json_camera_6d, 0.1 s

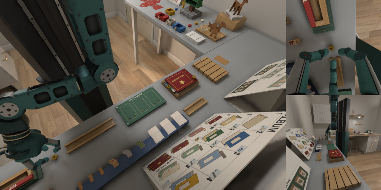R -356 217 522, 2 57 82, 10 -82 56, 30, tips 0 -23 152, 20 12 152, -20 11 152. Base. Camera 607, -1 -57 -82
{"arm": {"position": [-0.356, 0.217, 0.522], "rotation": [-0.994, -0.076, 0.074, 0.105, -0.821, 0.562], "gripper": 0.030, "thumb": [0.000, -0.023, 0.152], "index": [0.020, 0.012, 0.152], "middle": [-0.020, 0.011, 0.152]}, "base": [0.000, 0.000, 0.000]}

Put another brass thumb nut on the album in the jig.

{"arm": {"position": [-0.356, 0.218, 0.523], "rotation": [-0.992, -0.092, 0.082, 0.122, -0.817, 0.564], "gripper": 0.029, "thumb": [0.000, -0.023, 0.152], "index": [0.021, 0.012, 0.152], "middle": [-0.020, 0.011, 0.152]}, "base": [0.000, 0.000, 0.000]}
